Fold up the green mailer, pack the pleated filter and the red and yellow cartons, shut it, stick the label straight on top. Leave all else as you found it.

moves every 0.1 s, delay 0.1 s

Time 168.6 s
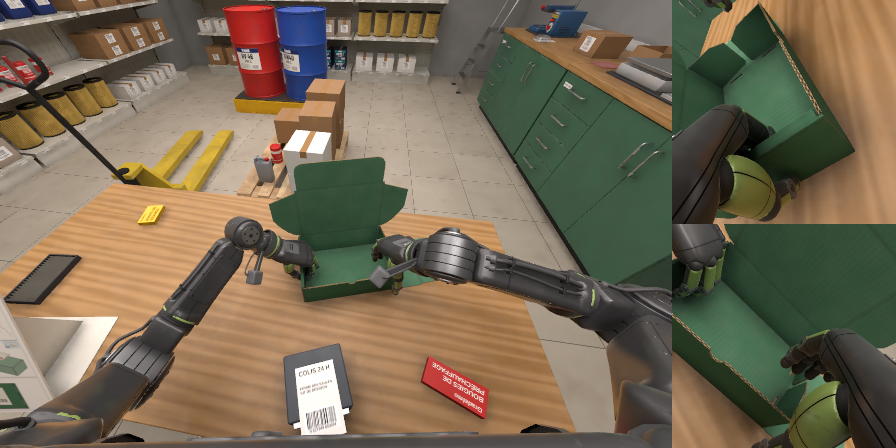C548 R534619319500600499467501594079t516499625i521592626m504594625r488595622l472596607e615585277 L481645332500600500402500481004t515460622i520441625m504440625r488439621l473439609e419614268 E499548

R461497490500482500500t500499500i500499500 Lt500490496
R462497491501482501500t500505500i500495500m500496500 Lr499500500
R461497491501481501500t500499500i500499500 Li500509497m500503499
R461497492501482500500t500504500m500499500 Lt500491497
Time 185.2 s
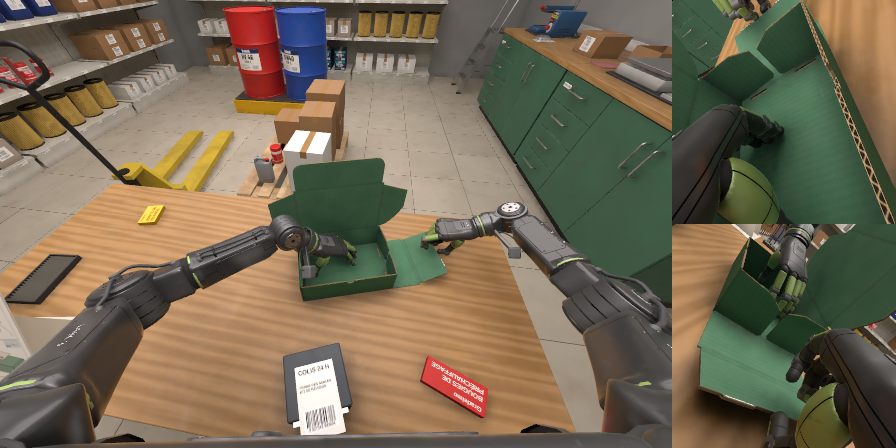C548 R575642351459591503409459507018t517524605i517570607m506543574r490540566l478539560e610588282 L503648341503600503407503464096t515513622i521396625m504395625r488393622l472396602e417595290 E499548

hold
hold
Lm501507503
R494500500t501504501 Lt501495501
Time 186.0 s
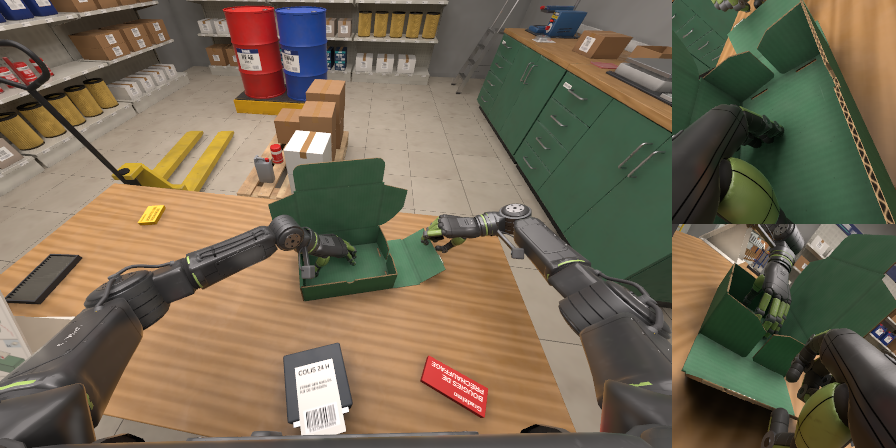C548 R573637351449586504415448506015t518526605i517570607m506543574r490540566l478539560e609589282 L503647341503600503407504464096t515512622i521396625m504395626r488393622l472396602e417595290 E499548

R487494498
Rt500499502 Lt502496501m501505502
Rt499498502
hold
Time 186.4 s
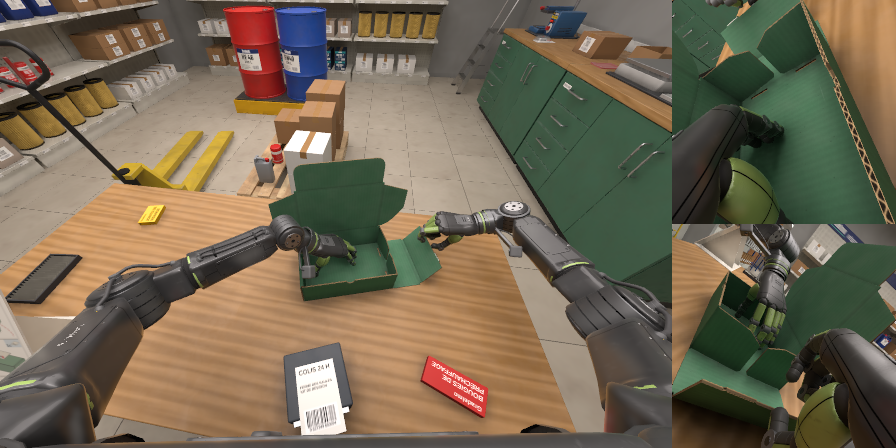C548 R570634351448585504415448506014t518527606i517570607m506543574r490540566l478539560e611590280 L503648341503600503407504464096t515512622i521396625m504395626r488393622l472396602e417595290 E499548

Rt499498502
R498502500t499498502 Lm500504501
R502499501t499498502
R508502502500500499500
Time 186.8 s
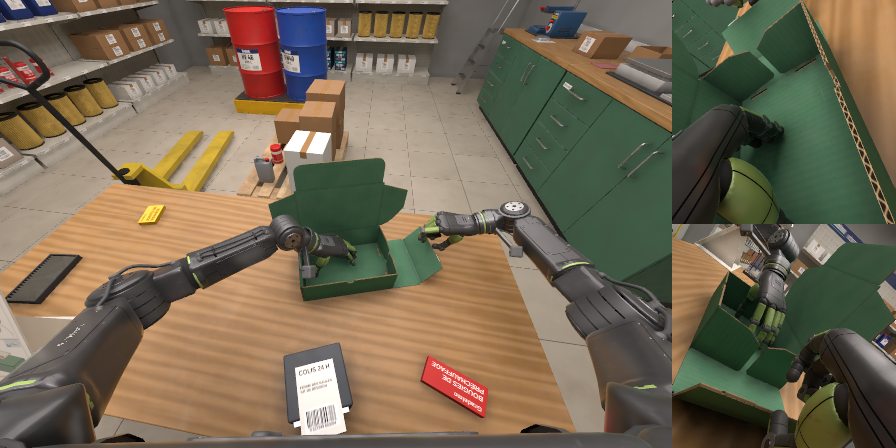C548 R570634351448585504415448506017t517524607i517570607m506543574r490540566l478539560e611590280 L503648341503600503407504464096t515512622i521396625m504395625r488393622l472396602e417595290 E499548

R517514503500500495500t500499500 Lm501503502
R522527503500500493500t500500498
R515531502499500495500
R505528501 Lt502496501
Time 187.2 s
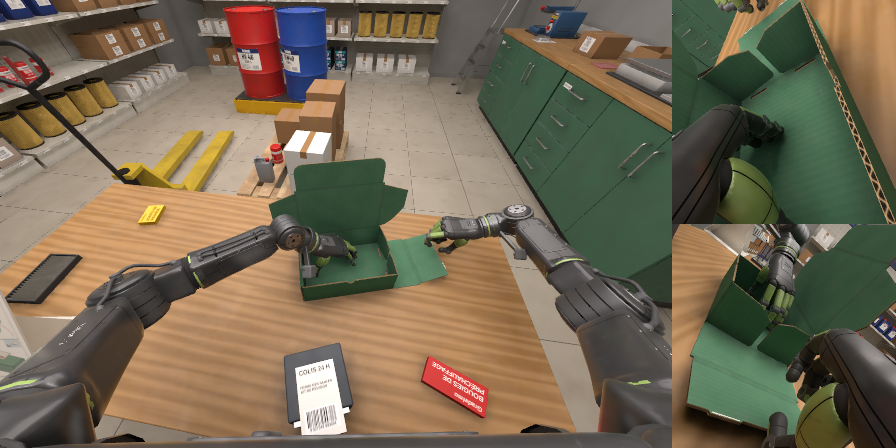C548 R577640352453588504412452506018t517523607i517570607m506543574r490540566l478539560e608589283 L504648341502600502407503464096t515512622i521396625m504394625r488393622l472396602e418594290 E499548

R495520500
R488511499 Lm500503502
R484504497e506504492 Lt502496501
R481498496500499501500 Lm500503502
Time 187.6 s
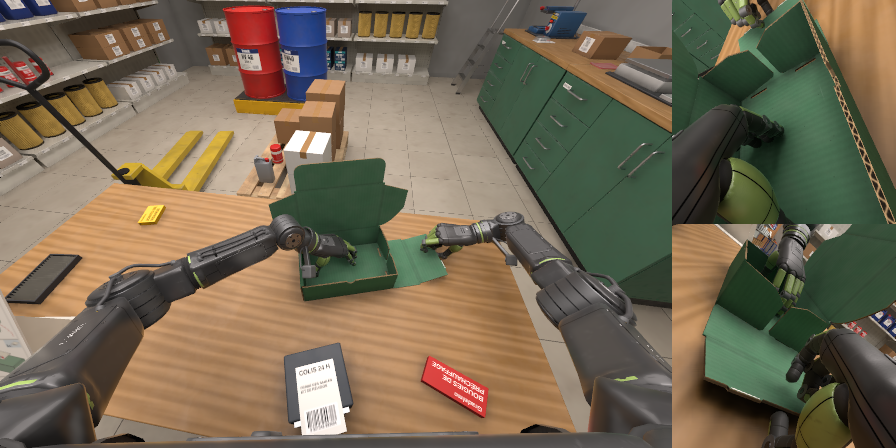C548 R576648352455589504411455507018t516524606i517570607m506543574r490540566l478539560e603591287 L503648341502600502407503464096t515512622i521396625m504394625r488393622l472396602e418595290 E499548

R483490496500500503500
R488484498500500504500t501505500i500495500 Lm500502502
R495488498t501501500
R500496499t500499500
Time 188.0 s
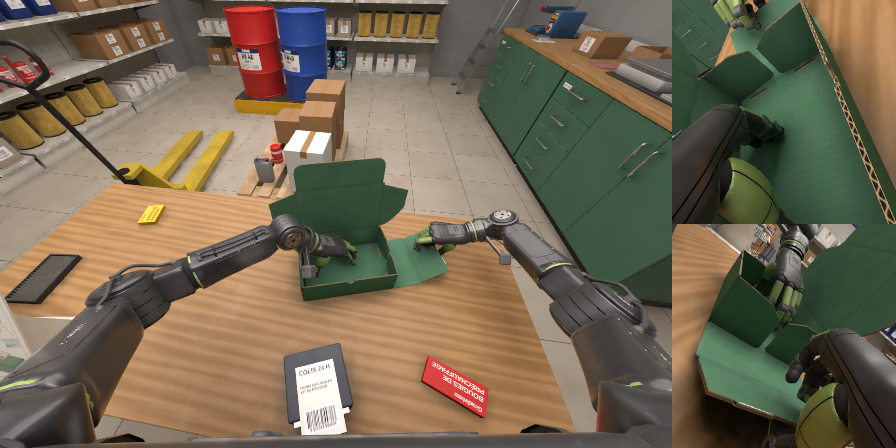C548 R570645351453588503412453506017t516524606i517569607m506543574r490540566l478539560e607592282 L504648341503600502407503464096t515512622i521396625m504394625r488393622l472396602e418594290 E499548

Rt500498500i500495500 Lt503496501
R502500500i501495500
R502500500
R502500500i500495500 Lm500501502
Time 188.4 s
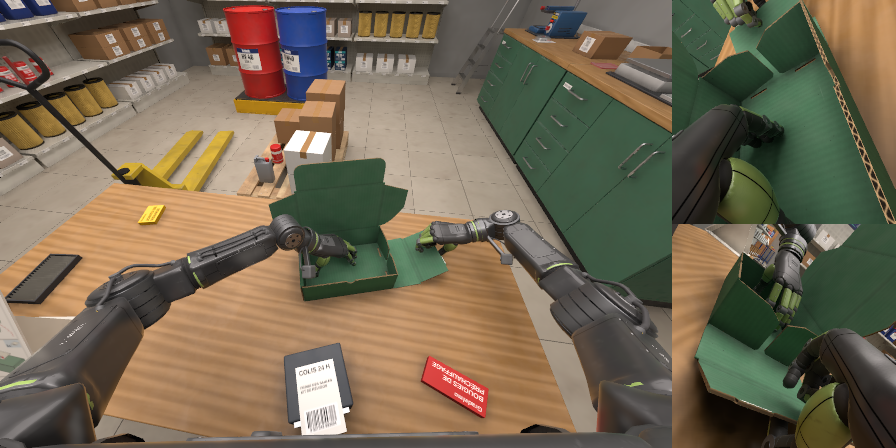C548 R570644350452588503413452506014t517523606i518562608m506543574r490540566l478539560e607591282 L504648341503600502407503464096t515512622i521396625m504394625r488393622l472396602e418594290 E499548

R502500500i500495500
R503500500i500495500
R503500500i501495500
R502500500i501495500
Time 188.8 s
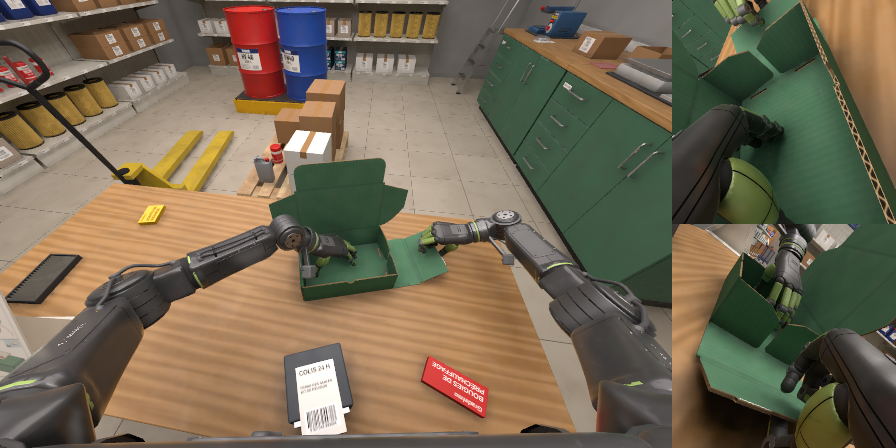C548 R572644350452588503413452506012t517523606i518557608m506543574r490540566l478539560e607591282 L504648341503600503407503465096t515512622i521396625m504394626r488393622l472396602e418594290 E499548

R502500500i501495500
R502500499t500504499i500497498 Lm500500502
R502500499t501512496i501492494m500500498r500501498l501501498
R502500500t502519493i503486489m500500497r500500497l501500497
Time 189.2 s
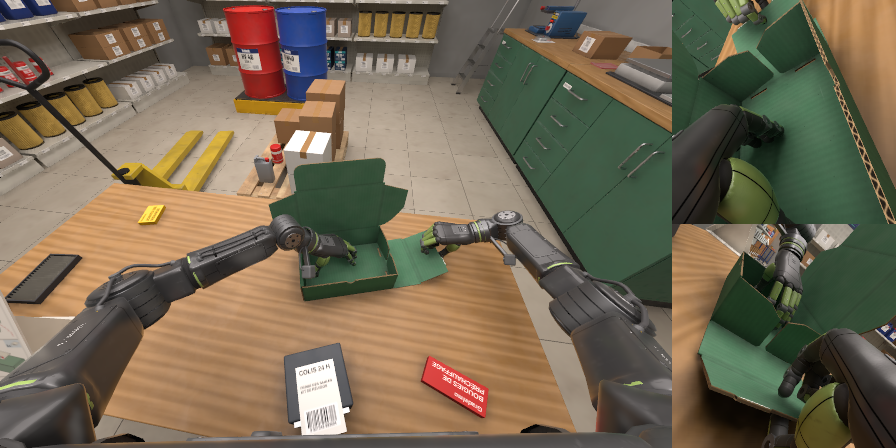C548 R572645350452588503413452506008t517524606i519552608m506543574r490540566l478539560e607591283 L503648341503600503407503464096t515512622i521396625m504394626r488393622l472396602e418594290 E499548

R501500500t503520492i504485489m500500497r500500497l501500497 Lm500500501
R501500500m500500497r500500497l501500497
Rt502518490i504482489m500500497r500500497 Lt503497501
Rt502518489i504482488m500500497r500500497l500500498
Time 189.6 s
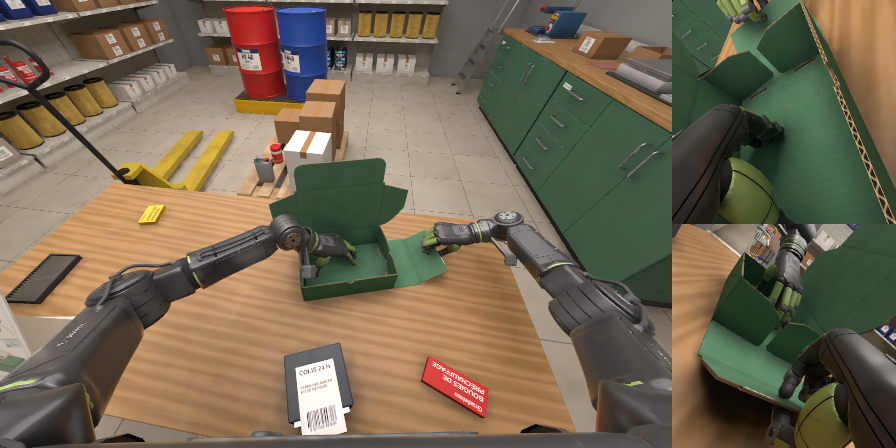C548 R573645350452587503413451506000t517533607i520550606m506543570r490540562l479539556e607591283 L503648341503600503407503464096t515511622i521396625m504394626r488393622l472396602e418594290 E499548

Rt502518488i504481487m500500497r500500497l500500498 Lm500500501
R497491500500501499500
R492476499500501498500m500500497r500501497l500501498
R485466498500500494500 Lm500499501
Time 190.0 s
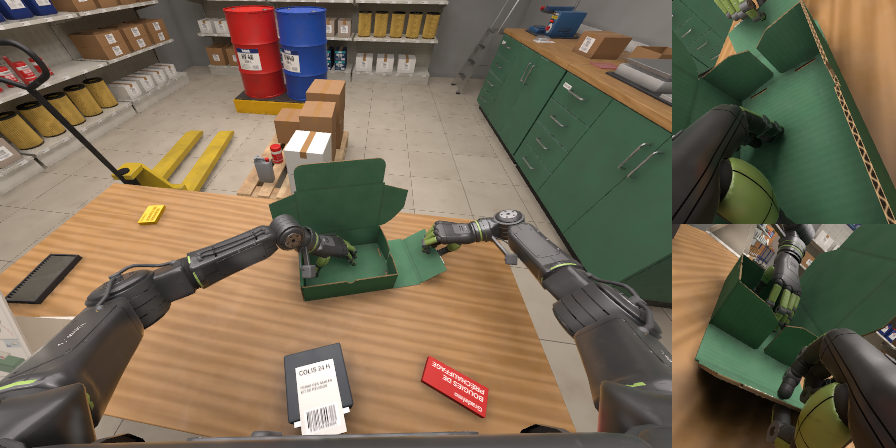C548 R572643350452587503413451506000t517534607i520550607m506543567r490540559l479539554e608591282 L504648341503600503407503464096t515512622i521396625m504394625r488393622l472396602e418594290 E499548

R479466497499500490500e520483491 Lt503496501
R475469497499501488500i504481484m500501498r500501499l500501499e516481496
R472472496499501485500e511481501
R470476496499500484500e504483507 Lm500499501
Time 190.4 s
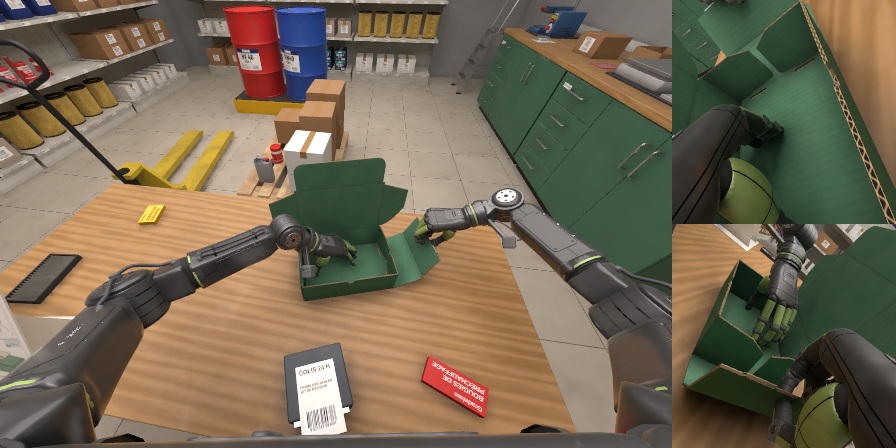C548 R563629349466594503406466506000t517535606i520549608m506544564r490541557l478541552e616585278 L503648341502600502407503464096t515511622i521396625m504394625r488393622l472396602e418594290 E499548

R469480496499500484500t503515489m500501499r499501499l500501499e499485511
R465483495499500484500e494486516
R463487495499501484500
R462492495499501484500
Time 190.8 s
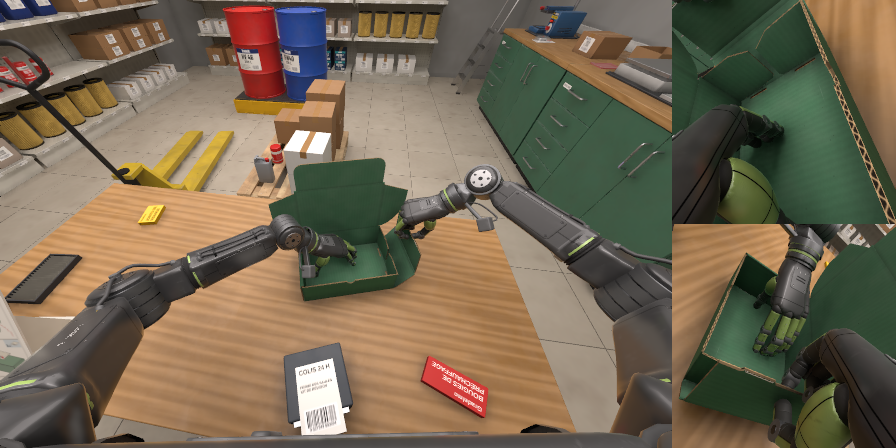C548 R550621347490599501401490506000t517535606i520549608m506545563r490542556l478542551e616578283 L503647341502600502407503464096t515511622i521396625m504394625r488393622l472396602e418594290 E499548

R461496495498501484500
R470500497498501488500i505482482r500501500 Lt503497501m500499501
hold
R498502501
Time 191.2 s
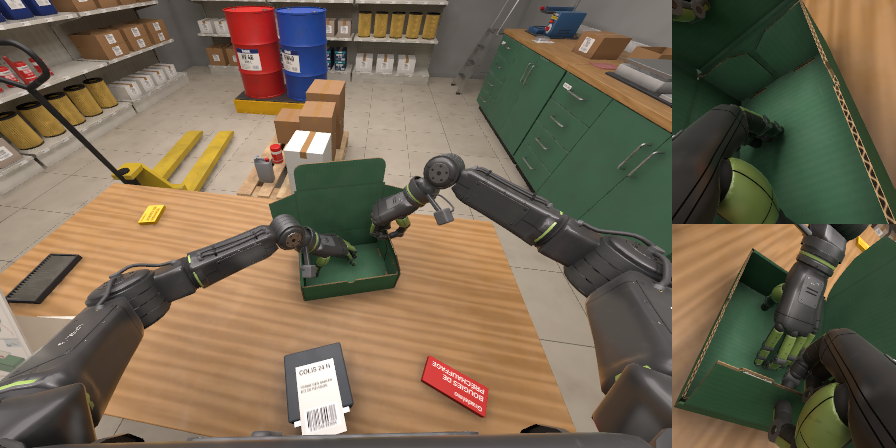C548 R538619345509600501401509506000t517535607i520549609m506545563r489543556l478542551e608574292 L503647341502600502407503464096t515511622i521396625m504394625r488393622l472396602e418594291 E499548

hold
hold
hold
R510502503498501507500 Lt504497500
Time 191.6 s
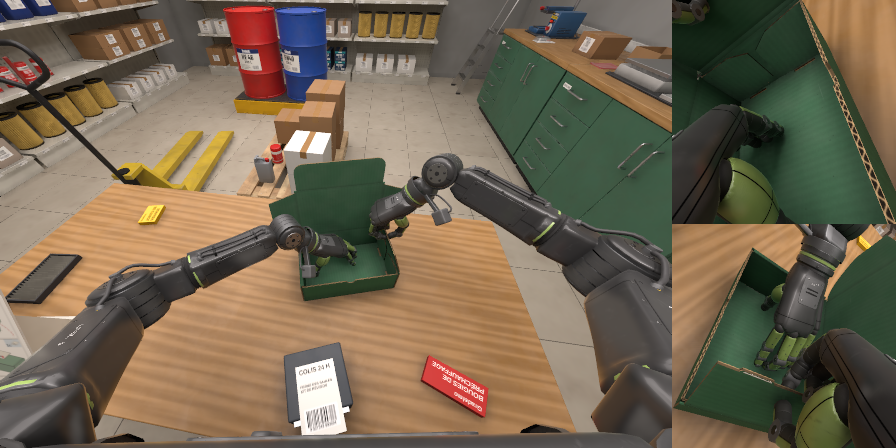C548 R537619345510599501401510506000t517535607i519549609m506545563r489543555l478542551e607574293 L503647341502600502407503464096t515511623i521396625m504394625r488393622l472396602e418594291 E499548

R519503504499501514500
R525504505499502517500
R526505505499502517500
R526508505499501516500 Lt504498501
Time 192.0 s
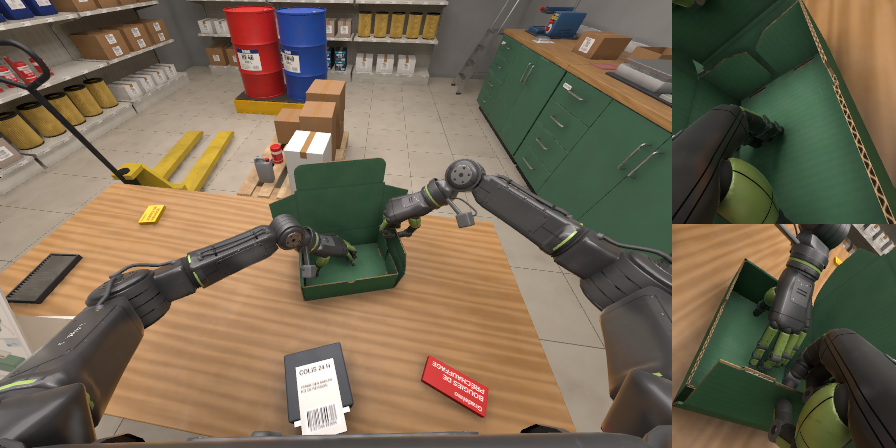C548 R543618346494600502400494506000t517535606i519549608m506545563r490544556l478542551e613577287 L503648341502600502407503465096t515511622i521396625m504393625r488393622l472396602e418594291 E499548

R526510505500501516500
R529513505501501517500
R530516505501501517500
R530518505500501517500e499513491
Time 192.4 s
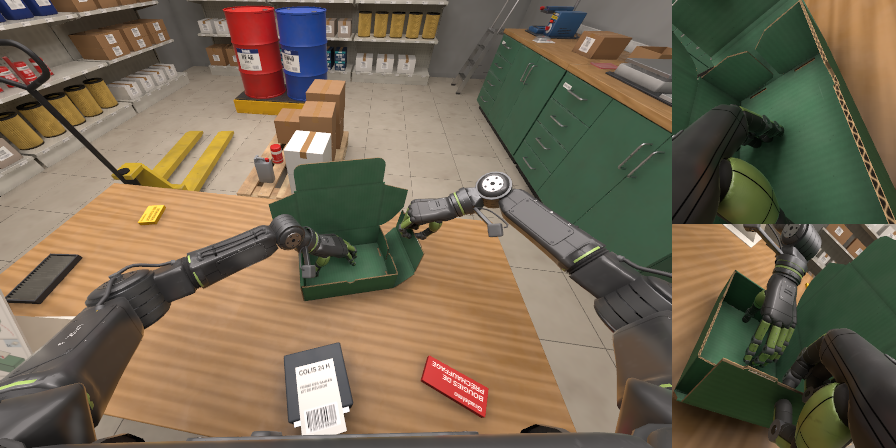C548 R553621347471596503404471506000t517535606i519549608m506545563r490544556l478542551e616582280 L503647341502600502407503464096t515511622i521396625m504394625r488393622l472396602e418594290 E499548

R528517505501501516500t503512494i504485487e496512497
R517511503501501510500t500504498i501494496
R506505501t500499500i500501501
R501501500500500501500t500496500i499503501
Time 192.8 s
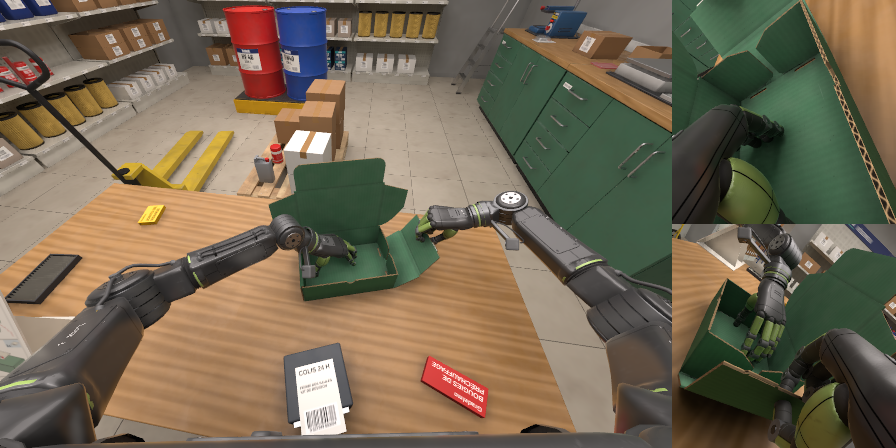C548 R563627349452588504412452506000t517535606i520549608m506545563r490544556l478542551e615586277 L503648341502600502407503465096t515511622i521396625m504394625r488393622l472396602e418594290 E499548

Rt500494500i498506502
Rt499484500i497522499m500499505r500498503l501498502
Rt498485501i497522498m500498507r500499503l500499503
Rt500490501i498516498m500498507r500499505l501498506 Lm500499502
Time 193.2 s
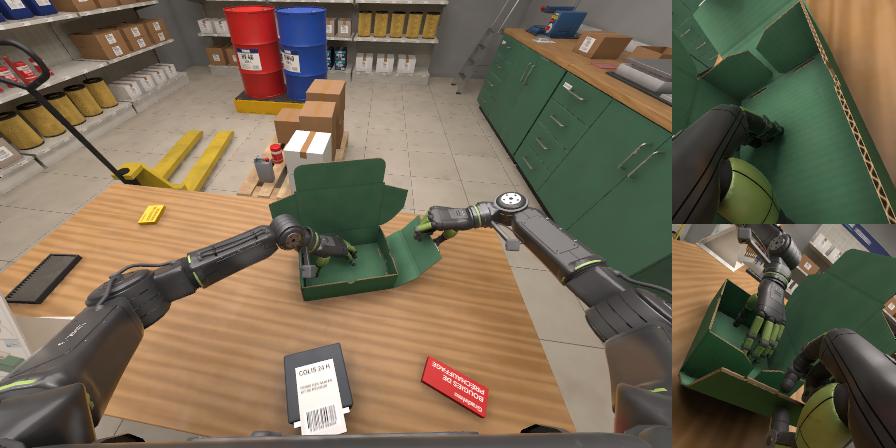C548 R563627349452587504413451506015t516523607i518563609m506544565r490542558l478541552e615587277 L503648341502600502407503465096t515511622i521396625m504394625r488393622l472396602e418594290 E499548

Rt501500500m500500506r500499503l500499503
Rt501503499i500501500m500500505r501497504l501498503
Rt500503499r500498504l501499503
Rr500499503
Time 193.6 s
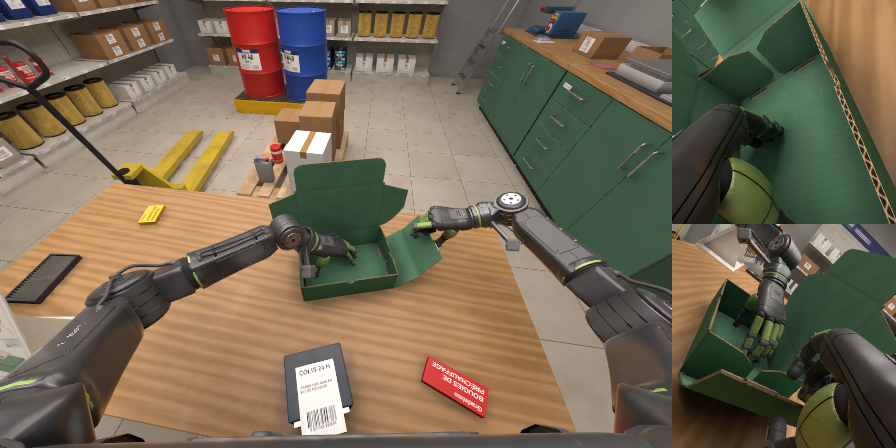C548 R564627349452587504413451506023t517520607i517573607m506543573r490540563l478539557e615587277 L503647341503600503407503465096t515511622i521396625m504394626r488393622l472396602e418594290 E499548

Rr500500502
Rr500500502l500501501
R501496501
R504481500
R507464500500500499500
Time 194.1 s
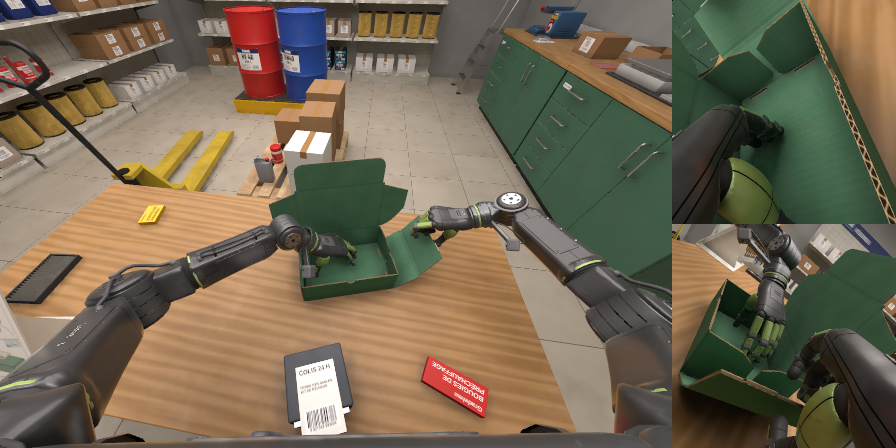C548 R564627349452587504413451506022t516521606i517573607m506543574r490540566l479539559e615586277 L503647341503600503407503465096t515511622i521396625m504394626r488393622l472396602e418594290 E499548

R507459500500500497500 Lt503497500m500498500
R505464501499500495500
R501479502499499491500
R497495503499498487500e500486509 L498514495
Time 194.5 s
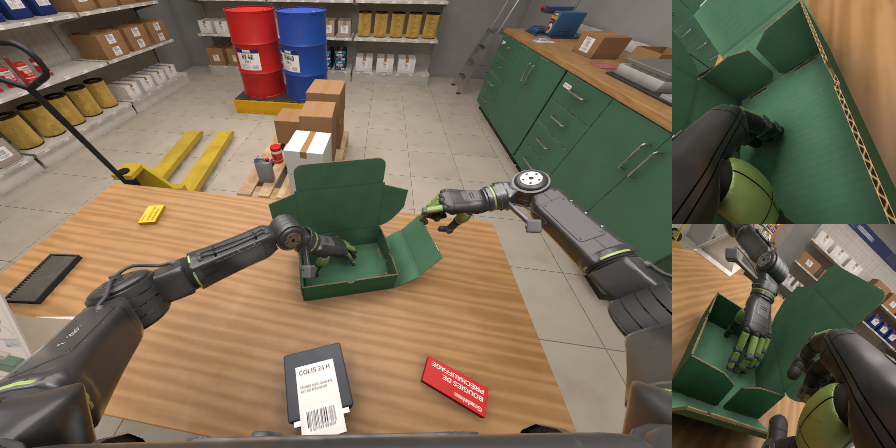C548 R566613349454589504411454506022t516521606i517573607m506543574r490540566l479539559e619580277 L503648341502600502407503464096t515511622i521396625m504393625r488393622l472396602e418594290 E499548

R495503504499498484500
R494504504500499484500
R494505504500499484500 Lm500499502
R495505504499499485500
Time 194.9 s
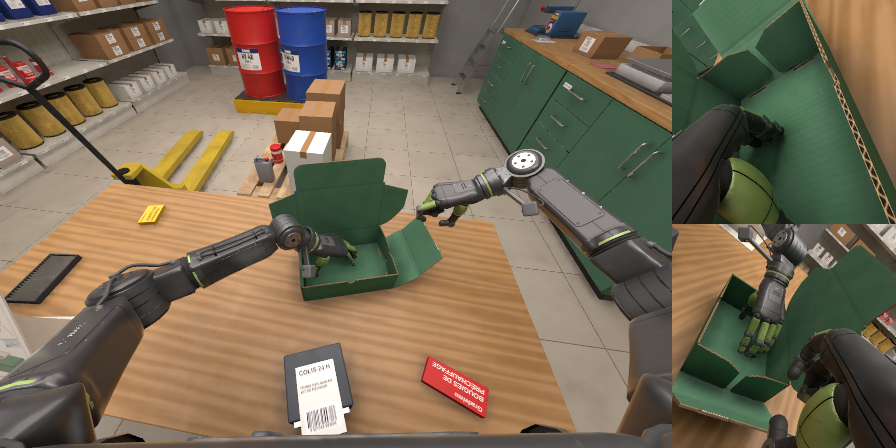C548 R566611350476597501403476504022t516521606i517573607m506543574r490540566l479539559e619575281 L503647341502600502407503464096t515511622i521396625m504393625r488393622l472396602e418594290 E499548

R497503502499499491500 Lm500500502
R499500500500499497500
hold
Lm499500501
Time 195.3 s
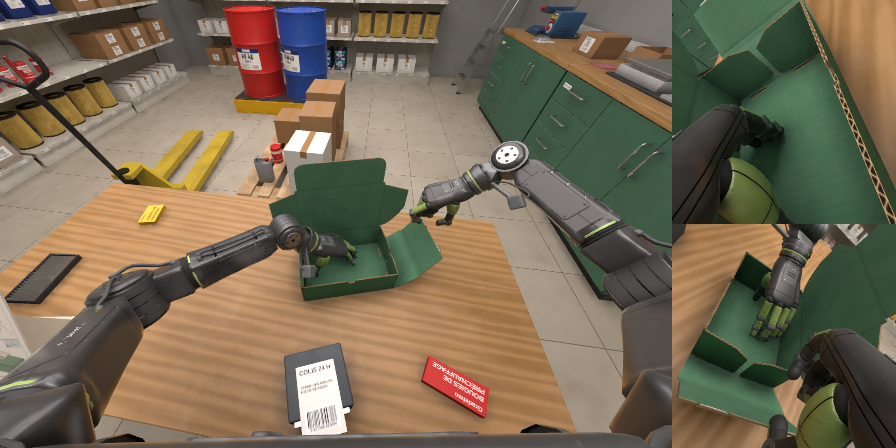C548 R565613351490599500401490503022t516521606i517573607m506543574r490540566l479539559e617573284 L503647341502600502407503464096t515511622i521396625m504393625r488393622l472396602e418594290 E499548

R500500500
hold
hold
hold
Lm500501501
hold
hold
hold
hold
hold
Lm500501502
hold
hold
hold
hold
hold
Lm500502502
hold
hold
hold
hold
hold
hold
hold
hold
Lm499502501
hold
hold
hold
hold
Lm500502502
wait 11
Lm500503502
hold
Rt501498505i499504507m500500506r500500501
Rt502489514i500515516m499505524r500499515l501497507
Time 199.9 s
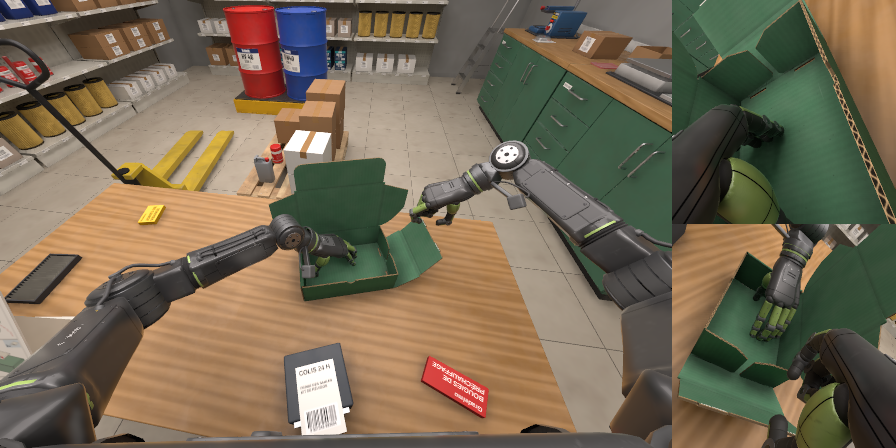C548 R565613351490599500401490503022t516521606i517573607m506543574r490540566l479539559e616573284 L503647341502600502407503465096t515511622i521396625m504393625r488393622l472396602e418594290 E499548

Rt500477517i501526516m498528544r498510540l500501528
Rt499471511i503524509m498552543r496545553l497527546
Rt500479503i505513502m499557525r497560539l493557538
Rt498490499i504506499m500531507r499551515l493563513
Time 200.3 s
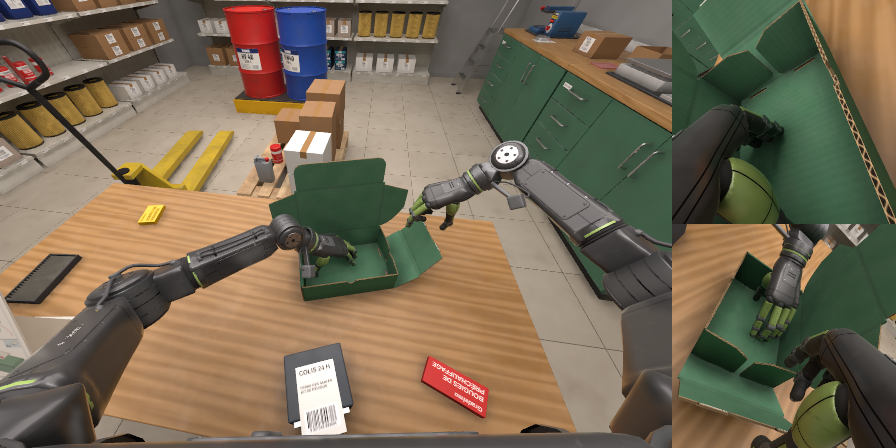C548 R565613351490599500401490503057t517504623i517595625m504557611r489542596l479536579e616573284 L503647341502600502407503465096t515511622i521396625m504393625r488393622l472396602e418594290 E499548

Rt498496499i502503499m500517499r501529499
Rm500506499r501513498l500513495
Rl500504498
R507500497500500503500t500511501i500491500m500488500r500490499l500491504
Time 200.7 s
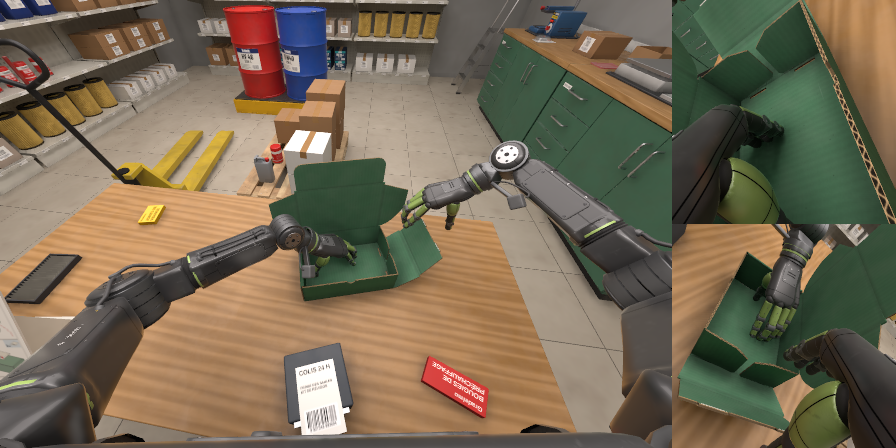C548 R565613351490599500401490503096t515488623i521603625m504605625r487605622l472603603e616573284 L503647341502600502407503465096t515511622i521396625m504393625r488393622l472396602e418594290 E499548

R523502493500500509500i500489500
R535506490500500514500t500515501i500489500m500488500r500490499
R538510491500499516500t500512500i500490499m500489500r500488500l500492503
R535515494500499515500t500509501i500496500m500497500r500492500l500495502
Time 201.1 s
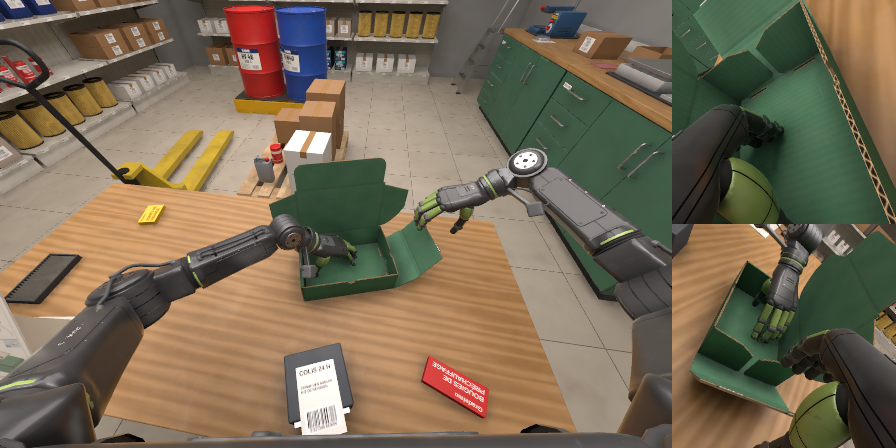C548 R571613349481598501402481503080t515498624i521593626m504594625r487595621l472595607e620575279 L504647341502600502407503465096t515511622i521396625m504393625r488393622l472396602e418594290 E499548

R532522499500500515500t500503500i500498500m500497500r500497500l500494502
R519529501500500515500t500508500i500495500m500498500r500498500
R497533500500500514500t501521498i500488500m500493500
R478528498500499511500t500502500i500498500m500499500e486517504
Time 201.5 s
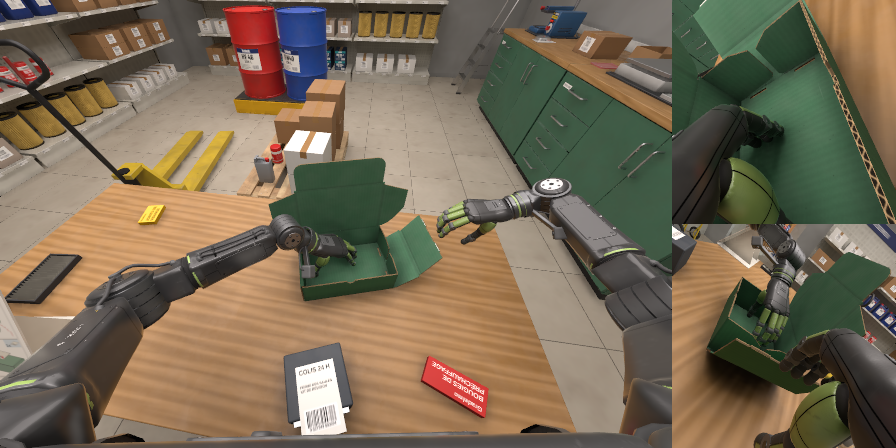C548 R585623348455590501410455502063t515509625i521586625m504588625r487588621l472587609e617581279 L503647341502600503407503465096t515511622i521396625m504394625r488393622l472396602e418594290 E499548

R468515496500499508500t500494500m500499500
R464501495500500505500
R461493494
R460492494
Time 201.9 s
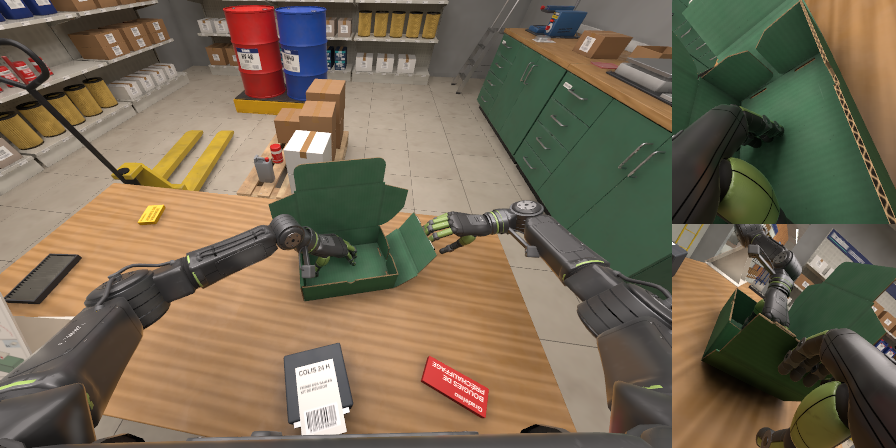C548 R575630347444583501417444501057t515512625i521583625m504585625r488586621l472587610e614587278 L503647341503600502407503465096t515511622i521396625m504394625r488393622l472396602e418594290 E499548

R460494494500500498500
R462497494500500497500e502500496
R466501495500500497500
R471503496501500497500
